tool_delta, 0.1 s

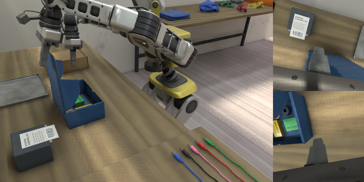R -303 470 1046, 1 96 -29, -54 25 81, 0. L -309 317 714, -29 94 -18, -52 0 85, 0. Base. Camera 607, 1 51 86, 100 -1 0

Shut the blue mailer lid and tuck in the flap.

R500503499501499500500 L499551499500500500500
